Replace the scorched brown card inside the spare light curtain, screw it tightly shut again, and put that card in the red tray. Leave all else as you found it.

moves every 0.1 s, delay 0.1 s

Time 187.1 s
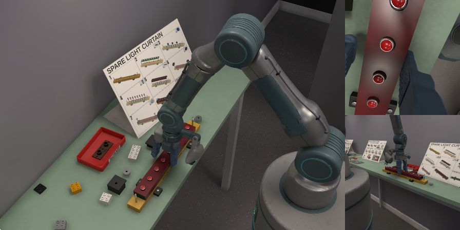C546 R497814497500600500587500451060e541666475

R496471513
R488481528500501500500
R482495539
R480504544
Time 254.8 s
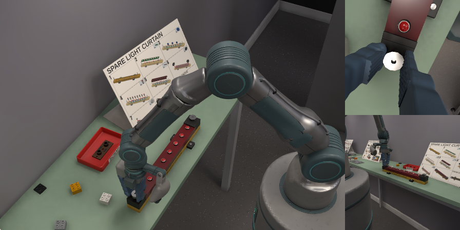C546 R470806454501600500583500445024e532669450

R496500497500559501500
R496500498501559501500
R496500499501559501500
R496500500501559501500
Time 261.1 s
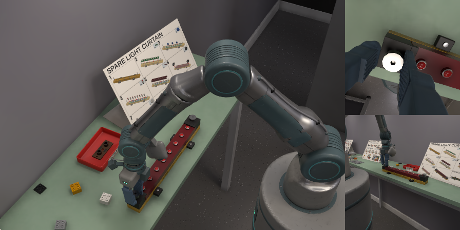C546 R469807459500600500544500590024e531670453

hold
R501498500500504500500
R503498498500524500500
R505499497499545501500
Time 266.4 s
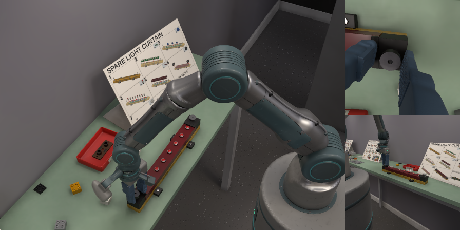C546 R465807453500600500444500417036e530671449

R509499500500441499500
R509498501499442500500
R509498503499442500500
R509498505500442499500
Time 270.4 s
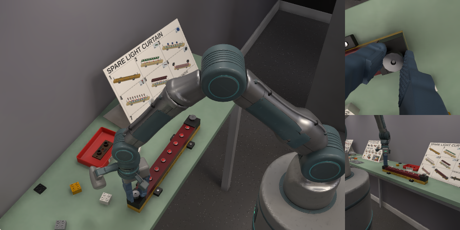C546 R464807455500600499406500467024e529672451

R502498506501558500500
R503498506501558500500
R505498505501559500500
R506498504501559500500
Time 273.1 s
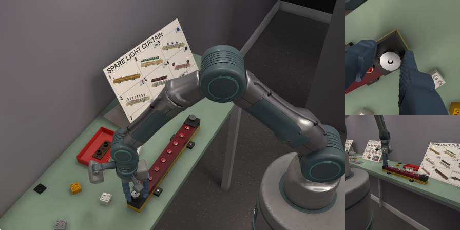C546 R463807455500600500406500466036e529672450

R507499495499442500500
R508498496499441500500
R509498498500441499500
R509498500500442499500
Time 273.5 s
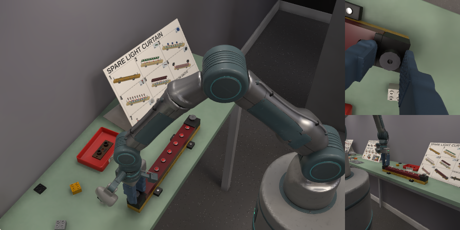C546 R466807452499600500463500407036e530671449

R509499501500442499500
R509499503499442500500
R508499504499441500500
R507499506500441500500
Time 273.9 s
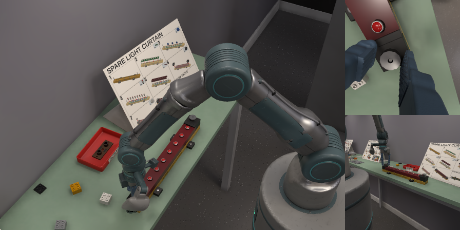C546 R469807453500600500554500416036e532669450

R506498507500442500500
R505498508500442499500
R503498508500442499500
R501499508500442500500
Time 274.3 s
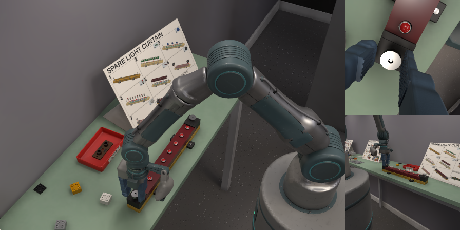C546 R471807455500600500599500485036e532669451

R500499508500442500500
R499499508501441500500
R496499507501441500500
R495499505500446500500
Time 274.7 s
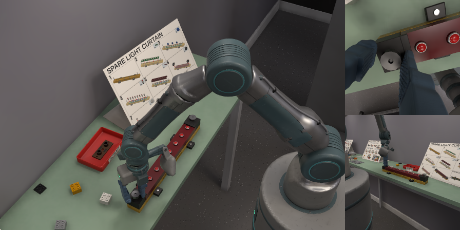C546 R470807458500600500577500564036e532669453

R497499502500465500500
R499498499500486500464
R500498498
hold
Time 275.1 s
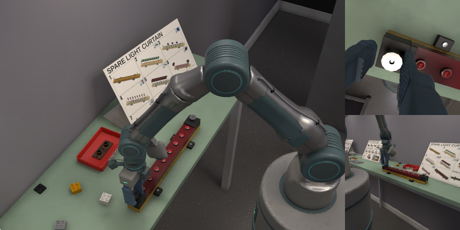C546 R469807459500600500544500590034e531670453

hold
R501499500500505501500
R503499498500524501500
R504499497500545501500
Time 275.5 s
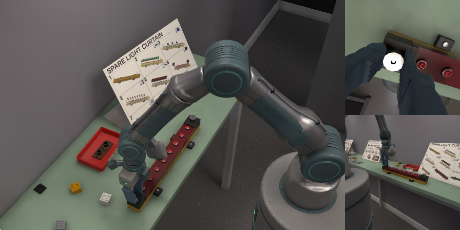C546 R469807459500600501549499587024e531670452

R505499495499556501500
R504499495499559501500
R503499494499559501500
R501499494499558501500
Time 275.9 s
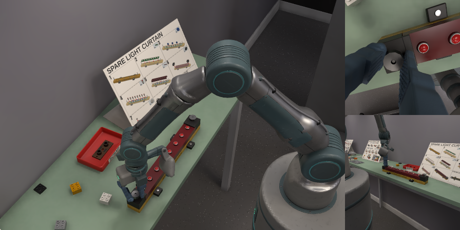C546 R470807457500600501593500536024e532669452

R500499494499558501500
R499499494500558501500
R498499495500558501500
R497499496500558501500
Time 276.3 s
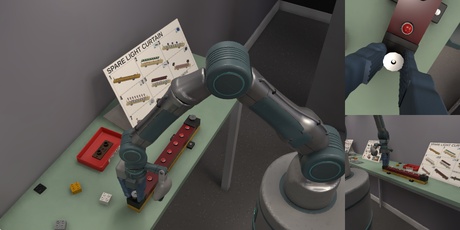C546 R470807454501600501583500445024e531670450

R496499497500559502500
R495499498500559502500
R495499499501558502500
R495499500501558501500
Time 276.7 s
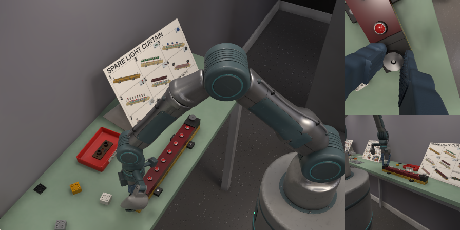C546 R468807453501600500524500403024e531670450

R495499501501558501500
R496499503501558501500
R496499504501559501500
R497499505501559501500
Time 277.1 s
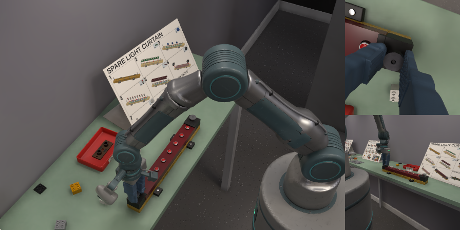C546 R465807454501600499444500417024e530671450

R498499505501558501500
R500499506501558500500
R501499506501558500500
R502499506501559500500
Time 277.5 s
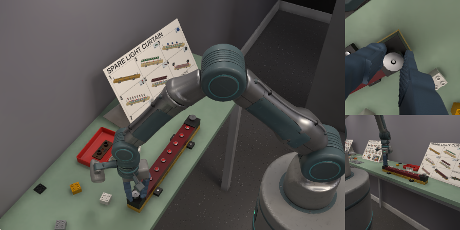C546 R464807456500600499401500487024e529672451

R503499505501559500500
R504499505501558500500
R505499504501558500500
R506499503501555500500
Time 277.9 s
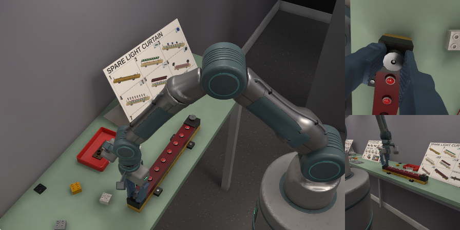C546 R465807458499600499432500573024e530671453

R504499501501535499500
R502499500500514499500
R501499500500502500500
hold
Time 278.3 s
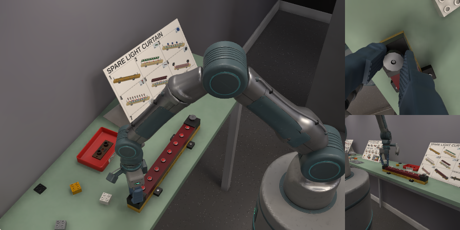C546 R466807459500600500468500595024e530671453

hold
R501499500500500500512
hold
hold
hold
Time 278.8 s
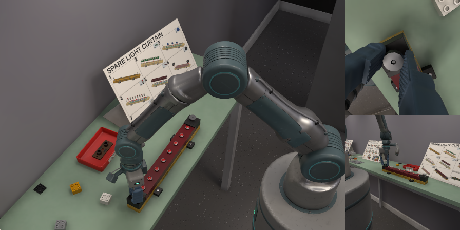C546 R466807459500600500468500595032e530671453

hold
R501498501
R500498502500496500500
R498498501500476500500
R496498499500455500500
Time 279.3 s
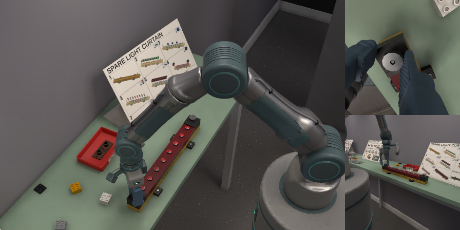C546 R466807459500600500467500594036e530671453

R495498496500443500500
R496499494500441500500
R498499493500441500500
R499498493499442500500
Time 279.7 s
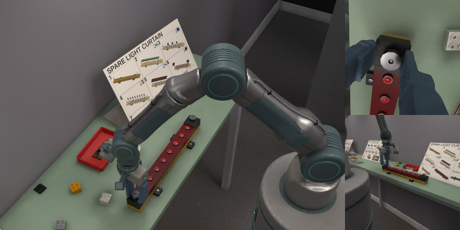C546 R464807458500600500412500548036e529672452

R501498493499442500500
R503499493500442500500
R504499493500442500500
R505498494500442500500
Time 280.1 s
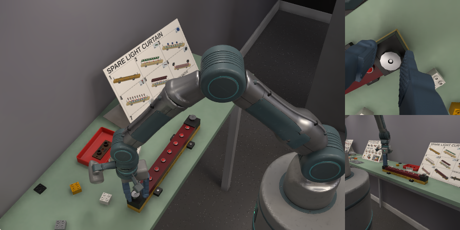C546 R464807454500600501410500456036e529672450

R507498495499441500500
R509499496499441500500
R509499498500442500500
R509499500500442499500
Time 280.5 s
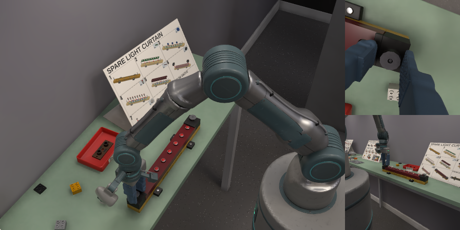C546 R466807452499600500473500404036e531670449

R509498501500442499500
R508498503500442499500
R508499504500441500500
R508499506499441500500
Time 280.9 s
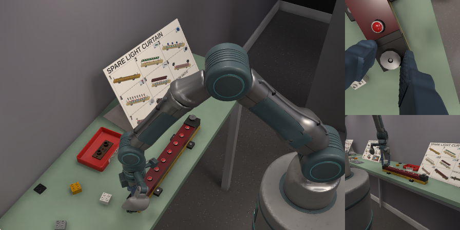C546 R469807452500600501545501411036e532669449

R506499507500442499500
R504498508500442499500
R503499508500442500500
R502499508500442500500
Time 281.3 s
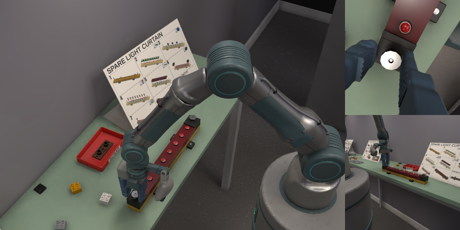C546 R471807455500600500599500485036e533669451

R500499508500441500500
R498498507500441500500
R496498507500442500500
R496499505501446500500
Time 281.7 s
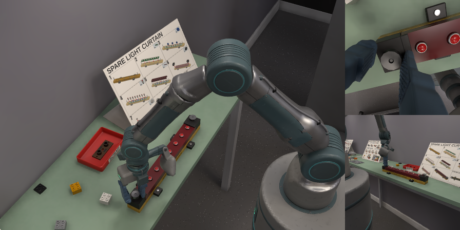C546 R470807458500600499577501564036e532669453

R497499502501465500500
R499499498500486500464
hold
hold
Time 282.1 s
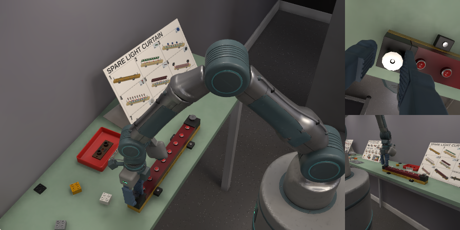C546 R469807459500600500544500590036e531670453

hold
R501499500500504500500
R503499499500524501500
R504499497500545501500
